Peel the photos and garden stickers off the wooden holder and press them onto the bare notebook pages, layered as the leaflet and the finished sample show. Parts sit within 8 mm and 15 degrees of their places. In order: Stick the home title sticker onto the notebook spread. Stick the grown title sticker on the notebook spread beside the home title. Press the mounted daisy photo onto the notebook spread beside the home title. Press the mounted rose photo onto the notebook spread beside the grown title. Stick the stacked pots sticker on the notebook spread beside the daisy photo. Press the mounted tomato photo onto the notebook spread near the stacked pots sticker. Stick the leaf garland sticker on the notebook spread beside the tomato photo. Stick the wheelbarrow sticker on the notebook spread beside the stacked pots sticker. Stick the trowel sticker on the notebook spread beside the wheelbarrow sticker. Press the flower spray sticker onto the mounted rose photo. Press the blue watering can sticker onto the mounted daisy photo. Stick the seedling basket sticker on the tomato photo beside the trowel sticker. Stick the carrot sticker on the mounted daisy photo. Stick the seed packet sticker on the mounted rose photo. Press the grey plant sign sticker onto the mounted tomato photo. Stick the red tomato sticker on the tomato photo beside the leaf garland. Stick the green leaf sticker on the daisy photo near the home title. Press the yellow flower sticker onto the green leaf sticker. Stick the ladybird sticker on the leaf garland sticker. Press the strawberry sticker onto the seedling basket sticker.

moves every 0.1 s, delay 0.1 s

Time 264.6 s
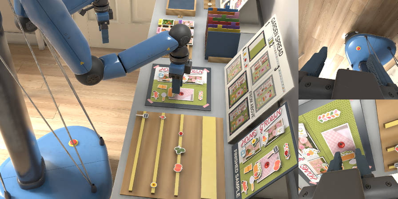C542 R524728513500600500473500404034e450685487 L452732614500600500522500402094e384687573

R464501466499496500500
R464501466499495500500
R465501467500495501500
R467501470500496501500
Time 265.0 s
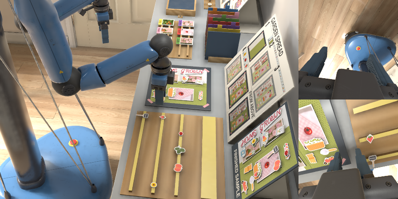C542 R508728498500600500480501402034e432689480 L451732614500600500522500402094e384687573

R471503474499496500500
R479504480499496500500
R486505487500496501500
R493504494
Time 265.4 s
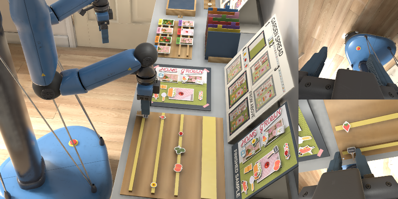C542 R498729490500600500486500401034e421689478 L451732614500600500522500402094e384687573

R498501498
hold
hold
R500507500
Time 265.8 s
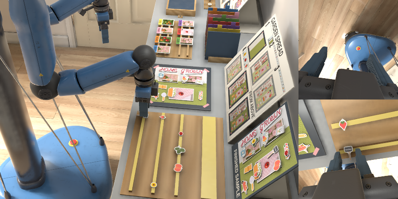C542 R498730489500600500487500401034e420689478 L452732614500600500522500402094e384687573

R500513499
R500513499499499500500
R500508500
R500505500500500499500
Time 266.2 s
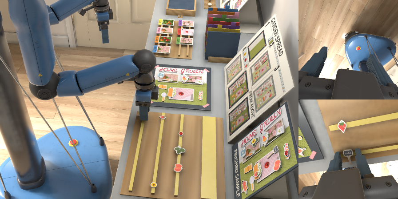C542 R497735489500600499488499401034e420689478 L452732614500600500522500402094e384687573

R500502500
hold
hold
R500500500500500500481
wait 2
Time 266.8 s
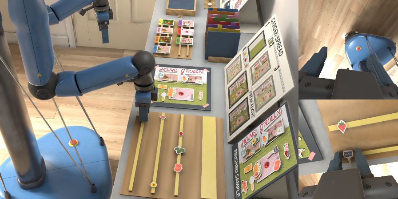C542 R497735489500600500487500401034e419689478 L451732614500600500522500402094e384687573

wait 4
R500500500500500500492
hold
hold
R500495500
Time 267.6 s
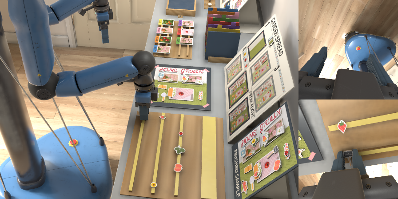C542 R497735489501600500487500401021e419689478 L451732614500600500522500402094e384687573

R502489501
R510486508500498500500
R520487517500496501500
R531490526500496501500
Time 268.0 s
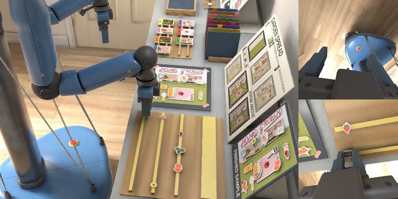C542 R502730492500600500490500400021e425689479 L451732614500600500522500402094e384687573

R540492532500496500500
R543495535500495500500
R543498536501495500500
R542499535501496499500
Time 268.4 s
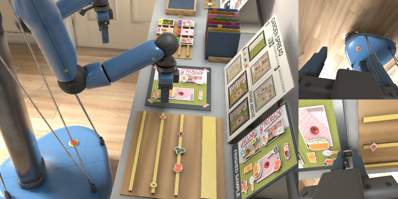C542 R520728507499600499497499400021e446686485 L452732614500600500522500402094e384687573

R541500534501496499500
R538503532500495499500
R534506528500495499500
R526510521501496500500
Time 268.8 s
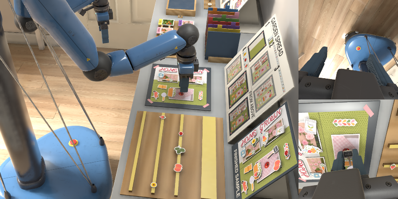C542 R537729521500600499504499400021e463680493 L452732614500600500522500402094e384687573

R518512514501496500500
R508509506
R502503501500499499500
hold
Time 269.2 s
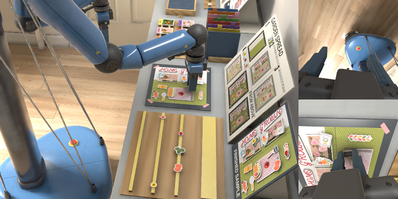C542 R542733525500600500508500400021e468677496 L452732614500600500522500402094e384687573

hold
R499504500
R499509500
R499508499
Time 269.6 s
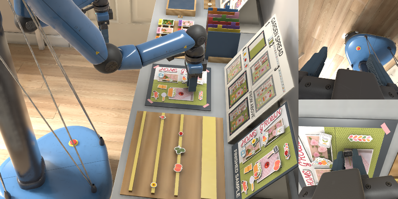C542 R542735525500600499508499400021e468677496 L452732614500600500522500402094e384687573

R500504499500501500510
R500502500500501500506
hold
hold
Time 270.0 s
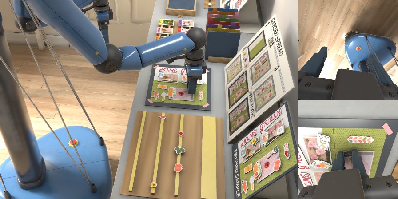C542 R542736525500600500507500400031e468677496 L451732614500600500522500402094e384687573

R500499500
R500496500
R500493500
hold
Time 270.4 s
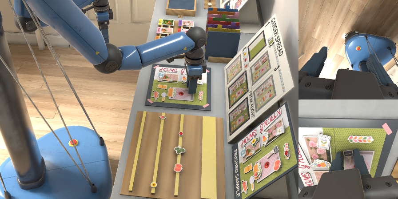C542 R542735525500600500507500400027e468677496 L452732614500600500522500402094e384687573

R500498500
R500499500500500500479
hold
hold
hold
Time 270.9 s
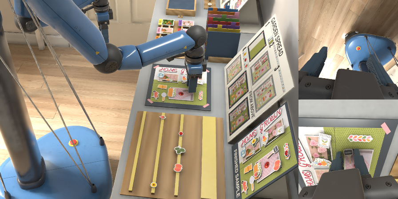C542 R542734525500600500507500400017e468677496 L452732614500600500522500402094e384687573

hold
hold
R500501500
R500504500
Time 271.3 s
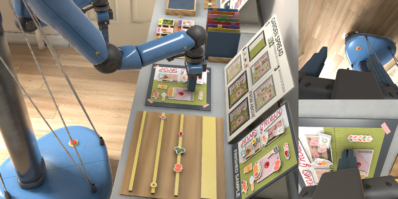C542 R542734525500600500507500400003e468677496 L452732614500600500522500402094e384687573

R500506500
hold
hold
hold
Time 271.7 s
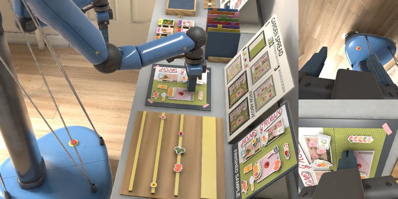C542 R542735525500600500507500400003e468677496 L451732614500600500522500402094e384687573

R499496500
R499489498500500500540
R498485488
R495486476500502500500
R492489464500503500500
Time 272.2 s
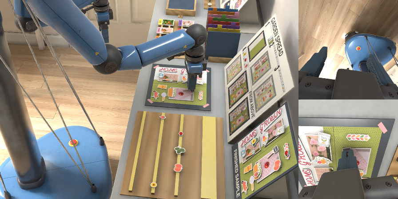C542 R541731521500600500507500400012e466678493 L452732614500600500522500402094e384687573

R492492455500503500500
R491496451500503500500
R490498451500503501500
R490500451500502501500
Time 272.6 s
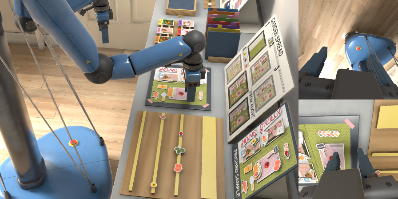C542 R537728502501600500502500400043e459682485 L452732614500600500522500402094e384687573

R491500452499502500500
R491500451499503500500
R491500451500503500500
R491500452500503500500
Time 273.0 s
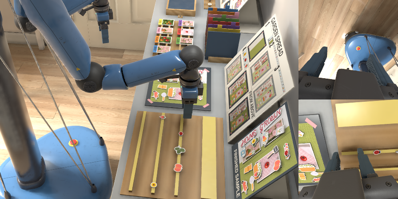C542 R533728480500600500498500400043e454684478 L451732614500600500522500402094e384687573

R490500452499503500500
R491499451499503500500
R491500451
R491500452499502500500
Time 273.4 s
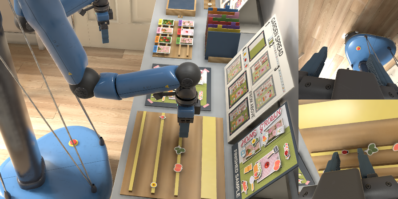C542 R529728459500600501494501400043e452685473 L451732614500600500522500402094e384687573

R491500452499503500500
R492501455499503500500
R493502461500503500500
R494504471500503500500
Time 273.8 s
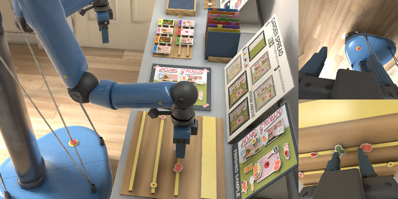C542 R525728438500600500490500401043e452684467 L451732614500600500522500402094e384687573

R496505481499503501500
R498503490
hold
hold
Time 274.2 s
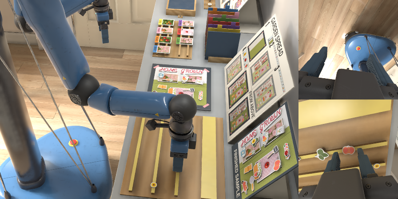C542 R523730431500600500487500401043e452684466 L452732614500600500522500402094e384687573

hold
R501506500500500499500
R501512500
R500512501
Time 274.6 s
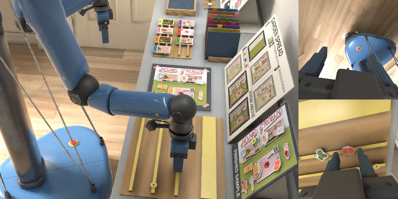C542 R523732431500600500487500401043e452684466 L451732614500600500522500402094e384687573

R500509501
R500505500
hold
R500500500
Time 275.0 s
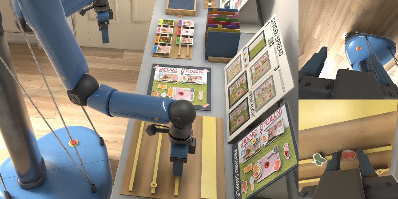C542 R523735431500600500487500401043e452684466 L451732614500600500522500402094e384687573

R500500500500500500482
hold
hold
hold
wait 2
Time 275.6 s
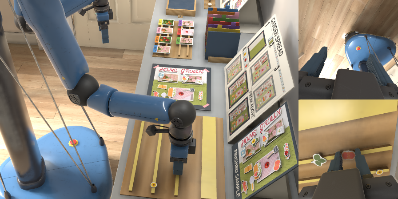C542 R523735431500600500487500401031e452684466 L451732614500600500522500402094e384687573

hold
R500500500500500500492
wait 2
R500495500
R500489502
R502486512500501500500
R504487523500503500500
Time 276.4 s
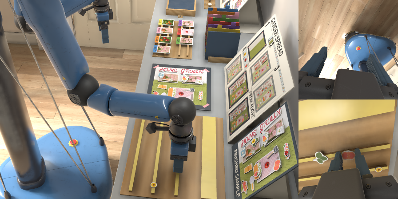C542 R524731433500600500486500401031e452684467 L452732614500600500522500402094e384687573

R507489535500504500500
R509492544501504500500
R509496548501504500500
R509498548500504500500
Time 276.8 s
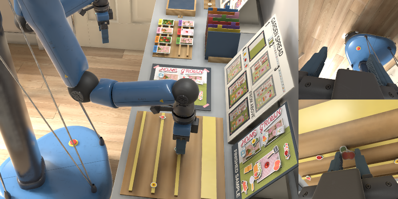C542 R527728451501600500480500402031e452685472 L452732614500600500522500402094e384687573

R510499548500504500500
R510499548501503500500
R510500548501503500500
R509500548501504500500
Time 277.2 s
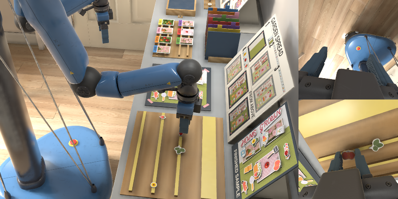C542 R532728472500600499475499403031e454685477 L452732614500600500522500402094e384687573

R509500547501504500500
R509500547501504500500
R510500548500504500500
R510501547500504500500
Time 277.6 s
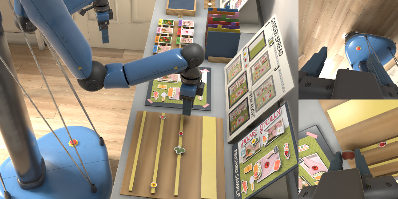C542 R537728496500600499468499405031e458683483 L451732614500600500522500402094e384687573

R509503543501503500500
R507506538501503500500
R505509529501504499500
R504511519500504499500
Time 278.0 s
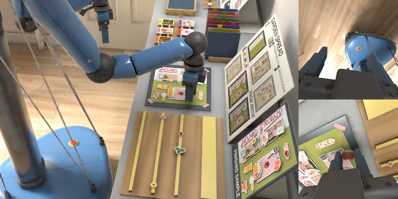C542 R540731510500600500463500407031e463680489 L452732614500600500522500402094e384687573

R502508509
hold
R500500500501500500500
hold
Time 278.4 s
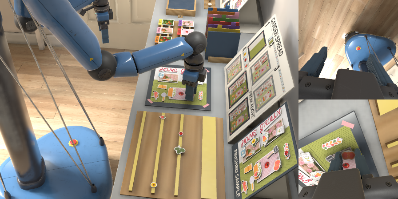C542 R540733513500600500462500408031e464680490 L452732614500600500522500402094e384687573

hold
R500504500
R500508500
R500508499
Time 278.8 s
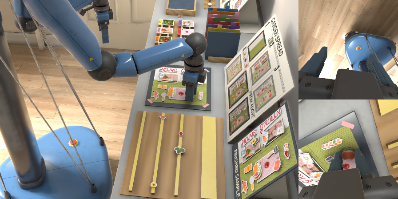C542 R540735512500600500462500408031e464680490 L452732614500600500522500402094e384687573

R501505500500500500510
R500502500500500500505
hold
hold
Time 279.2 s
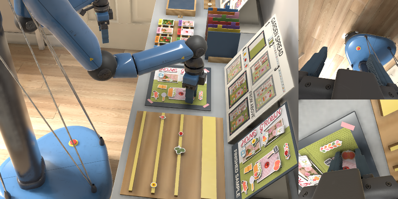C542 R541736512500600500462500408041e464680490 L452732614500600500522500402094e384687573

hold
hold
R500499500
R500496500
R500493500500500500476
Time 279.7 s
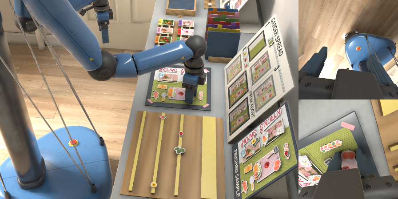C542 R541736512500600500462500408036e464680490 L452732614500600500522500402094e384687573

R500495500
hold
hold
hold
R500503500
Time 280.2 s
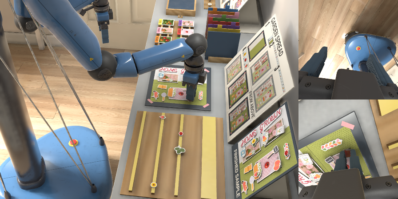C542 R541734512500600500462500408012e464680490 L452732614500600500522500402094e384687573

R500506500
R500505500
hold
hold
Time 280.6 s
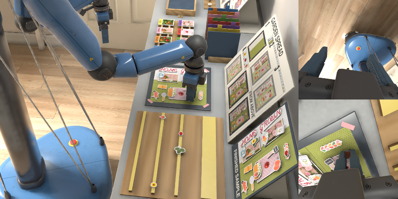C542 R541735512500600500462500408012e464680490 L451732614500600500522500402094e384687573

R500495500
R499488498500499500533
R497485488500493500500
R494486476500488500500
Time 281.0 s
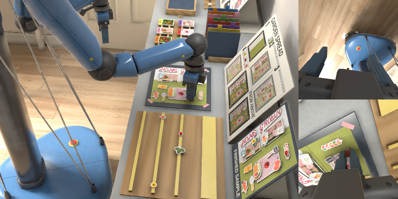C542 R541732512500600500464500407013e463680489 L452732614500600500522500402094e384687573

R491489463500486500500
R489492454500485500500
R488496450499485500500
R489498450499486500500
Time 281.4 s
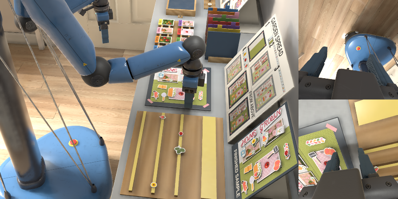C542 R536728494501600501485501401045e457683482 L451732614500600500522500402094e384687573

R489499450500486501500
R488500450500486501500
R488501450499486500500
R489501451499485500500
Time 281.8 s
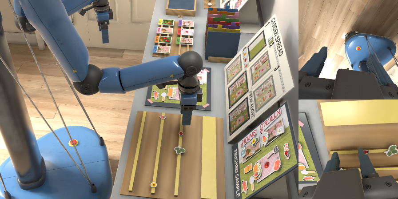C542 R531728472500600501506501400045e452685476 L452732614500600500522500402094e384687573

R490501454499485500500
R491502460499486500500
R493504469499486500500
R495505480499486500500
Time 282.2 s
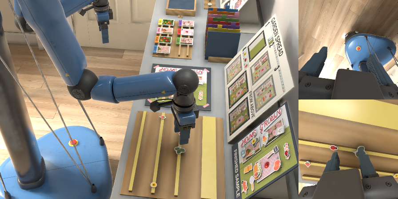C542 R526728453500600500528500404045e450685472 L451732614500600500522500402094e384687573

R497503490500491500500
hold
hold
hold
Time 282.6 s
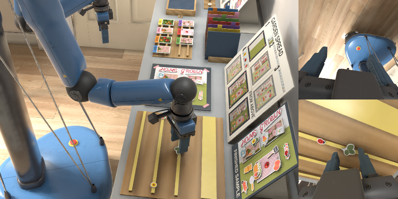C542 R525730449500600501539500408045e450685472 L451732614500600500522500402094e384687573

R501507500499500500500
R501513500
R500512500
R500508500
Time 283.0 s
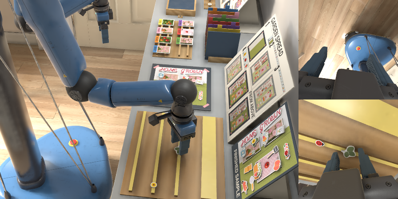C542 R525733449500600500539500408045e449686472 L452732614500600500522500402094e384687573

R500505500
hold
hold
R500500500500500500481
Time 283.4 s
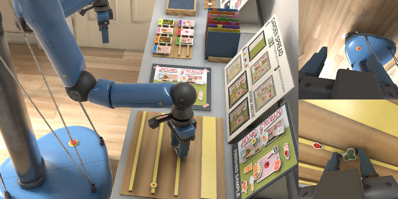C542 R525735449500600500539500408045e449686472 L452732614500600500522500402094e384687573

hold
hold
hold
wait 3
R500500500500500500492
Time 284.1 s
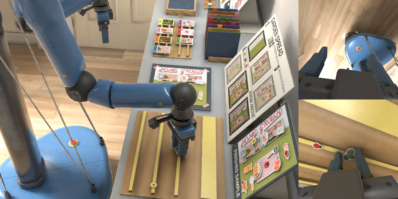C542 R525735449500600500539500408032e449686472 L451732614500600500522500402094e384687573

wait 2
R500494500
R500489502
R500487512
R500487525
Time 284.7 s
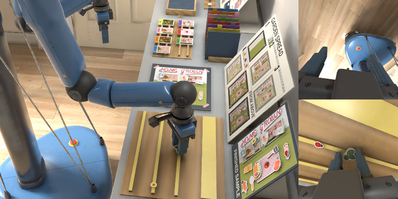C542 R526731452500600500539500408032e449686472 L452732614500600500522500402094e384687573

R500489538
R500492547
R500496551
R500499551
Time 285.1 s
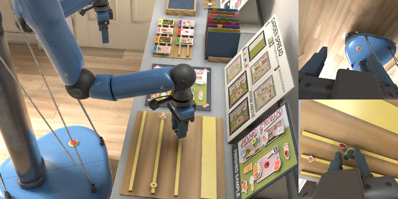C542 R526728468500600499539499408032e448686477 L451732614500600500522500402094e384687573

R500500551
R500500551
R500500552
R500500552
